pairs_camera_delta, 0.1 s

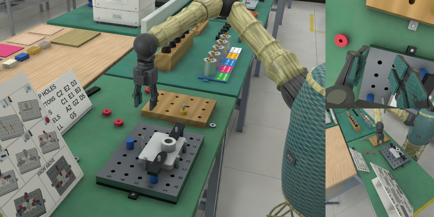R -66 -23 1463, -2 88 48, 93 19 -32, 50. Base. Camera 815, 3 -88 -48

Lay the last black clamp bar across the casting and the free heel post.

position x=-37 y=-15 z=+39 rotation rx=+0.3 ry=+0.6 rz=+1.0 | base forward=+0 left=+0 turn_left=+0.0
